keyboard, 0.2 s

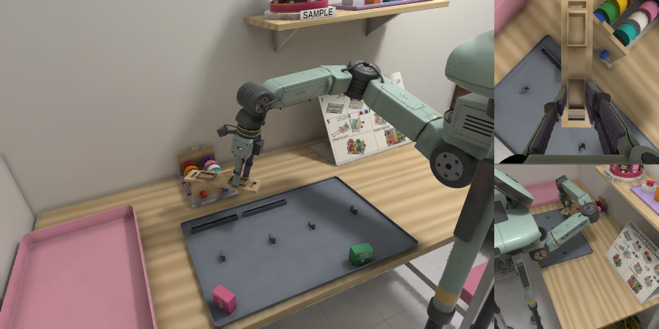R -59 507 794, -23 97 9, 38 0 93, 32. Base. Camera 668, -4 51 86, 100 7 0

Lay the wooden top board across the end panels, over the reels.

> a21 r6 w25 e8 x9
